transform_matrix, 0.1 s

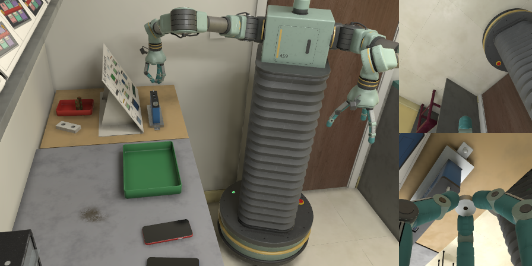R 126 -605 151, 0 0 -100, -48 88 0, 16, tips 0 -16 147, 14 8 146, -14 8 146. L 534 198 258, 0 0 -100, 0 -100 0, 142, tips 0 82 147, 71 -41 147, -71 -41 147. Base. Camera 1713 -145 929, -83 -13 -54, -18 98 3
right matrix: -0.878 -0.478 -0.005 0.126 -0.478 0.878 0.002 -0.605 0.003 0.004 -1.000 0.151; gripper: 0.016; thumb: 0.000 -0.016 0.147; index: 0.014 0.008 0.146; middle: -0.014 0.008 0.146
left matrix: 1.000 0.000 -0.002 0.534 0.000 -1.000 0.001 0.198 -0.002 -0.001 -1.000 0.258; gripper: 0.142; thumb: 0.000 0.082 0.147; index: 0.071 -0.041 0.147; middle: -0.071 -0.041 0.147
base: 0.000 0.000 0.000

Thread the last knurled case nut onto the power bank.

right matrix: -0.771 -0.637 0.003 0.145 -0.637 0.771 0.000 -0.614 -0.002 -0.002 -1.000 0.151; gripper: 0.001; thumb: 0.000 -0.007 0.143; index: 0.004 0.002 0.141; middle: -0.005 0.001 0.141
left matrix: 1.000 0.001 -0.001 0.534 0.001 -1.000 0.000 0.198 -0.001 0.000 -1.000 0.258
